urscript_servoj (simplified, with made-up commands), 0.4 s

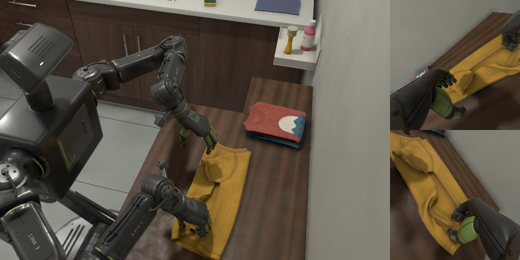R joints 78 39 -74 112 61 -81 48, 478 -93 25, -10 -5 -99, 92 39 -11, 28, tips 15 25 124, 21 68 125, 4 68 126, -13 69 122, -28 71 109. L joints 98 48 -83 129 66 -91 80, 431 142 99, -1 0 -100, -100 0 1, 66, tips 15 -6 124, 21 -88 125, 4 -87 125, -12 -88 122, -28 -90 109. Torso joints 326. Base. Camera 624 -614 933, -18 70 -70, 97 26 1
right: servoj([1.3636, 0.6812, -1.2916, 1.9592, 1.0707, -1.4079, 0.8358])
right: rq_move(181)
right: set_thumb([0.015, 0.025, 0.124])
right: set_index([0.021, 0.068, 0.125])
right: set_middle([0.004, 0.068, 0.126])
right: set_ring([-0.013, 0.069, 0.122])
right: set_little([-0.028, 0.071, 0.109])
left: servoj([1.7043, 0.8307, -1.4437, 2.2432, 1.1499, -1.5898, 1.3882])
left: rq_move(79)
left: set_thumb([0.015, -0.006, 0.124])
left: set_index([0.021, -0.088, 0.125])
left: set_middle([0.004, -0.087, 0.125])
left: set_ring([-0.012, -0.088, 0.122])
left: set_little([-0.028, -0.090, 0.109])
set_torso([0.326])
set_base([0.000, 0.000, 0.0000])

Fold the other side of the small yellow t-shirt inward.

right: servoj([1.3641, 0.6771, -1.2916, 1.9485, 1.0714, -1.4054, 0.8294])
right: rq_move(222)
right: set_thumb([0.015, 0.033, 0.124])
right: set_index([0.021, 0.059, 0.126])
right: set_middle([0.004, 0.058, 0.126])
right: set_ring([-0.013, 0.060, 0.122])
right: set_little([-0.028, 0.062, 0.109])
left: set_thumb([0.015, -0.005, 0.125])
